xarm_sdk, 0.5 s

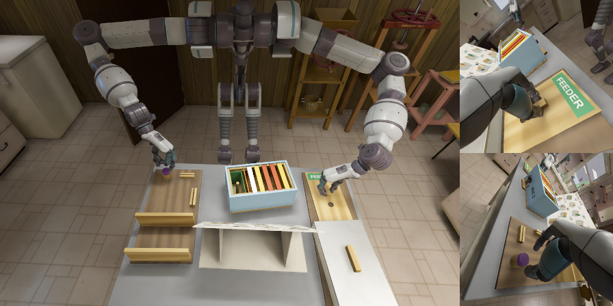R 518 -370 97, 32 -14 -94, 42 91 1, 21, tips 29 25 154, 30 91 155, 8 42 102. L 617 371 43, 5 1 -100, 0 100 1, 14, tips 22 -41 156, 31 -76 157, 6 -75 158. Base. Camera 1238 -70 954, -68 0 -73, 1 100 0
right.set_servo_cartesian([518.4, -370.1, 97.4, 179.4, 20.2, 154.7])
right.set_gripper_position(148)
right.move_thumb(29.0, 25.3, 154.0)
right.move_index(29.7, 91.2, 154.7)
right.move_middle(7.9, 41.7, 102.1)
left.set_servo_cartesian([617.4, 371.0, 42.7, 179.3, 3.1, -179.8])
left.set_gripper_position(98)
left.move_thumb(21.7, -41.3, 155.6)
left.move_index(30.8, -75.5, 157.3)
left.move_middle(5.6, -75.2, 158.5)
base.move(0.0, 0.0, 0.0)

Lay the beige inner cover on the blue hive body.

right.set_servo_cartesian([518.9, -370.0, 97.5, 179.4, 20.1, 154.7])
right.set_gripper_position(150)
right.move_thumb(28.9, 25.4, 154.0)
right.move_index(28.9, 92.1, 155.5)
right.move_middle(7.9, 41.7, 102.3)
left.set_servo_cartesian([617.8, 369.9, 123.7, 179.1, 3.1, -179.5])
left.set_gripper_position(0)
left.move_thumb(20.1, -67.4, 147.4)
left.move_index(30.2, -66.2, 155.0)
left.move_middle(5.9, -64.0, 154.4)
